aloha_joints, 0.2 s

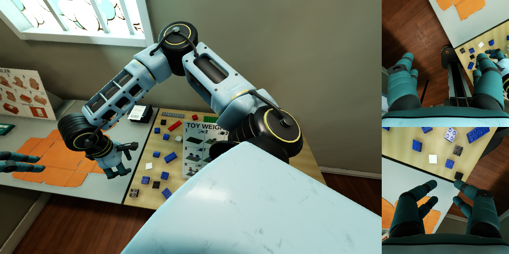R joints 104 22 -111 109 -82 72 121, 394 -32 978, 0 -1 -100, -79 61 0, 30, tips 19 -23 131, 19 23 131, -19 23 131, -19 -23 131. L joints 111 42 -93 101 -73 98 -30, 458 154 1143, 0 0 -100, 0 -100 0, 112, tips 19 66 131, 19 -66 131, -19 -66 131, -19 66 131. Torso joints 749. Base. Head -52 54. Camera 99 -57 1440, 36 -46 -81, -79 -62 0
[1.937, 0.731, -1.628, 1.757, -1.268, 1.705, -0.531, 1.00, 0.019, 0.066, 0.131, 0.019, -0.066, 0.131, -0.019, -0.066, 0.131, -0.019, 0.066, 0.131, 1.821, 0.386, -1.937, 1.901, -1.432, 1.252, 2.108, 0.27, 0.019, -0.023, 0.131, 0.019, 0.023, 0.131, -0.019, 0.023, 0.131, -0.019, -0.023, 0.131, 0.749, 0.000, 0.000, 0.000, -0.906, 0.942]

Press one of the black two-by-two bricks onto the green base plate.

[1.937, 0.731, -1.627, 1.757, -1.267, 1.705, -0.532, 1.00, 0.019, 0.066, 0.131, 0.019, -0.066, 0.131, -0.019, -0.066, 0.131, -0.019, 0.066, 0.131, 1.701, 0.265, -1.995, 1.843, -1.553, 1.158, 1.967, 0.25, 0.019, -0.022, 0.131, 0.019, 0.021, 0.131, -0.019, 0.021, 0.131, -0.019, -0.021, 0.131, 0.749, 0.000, 0.000, 0.000, -0.904, 0.941]
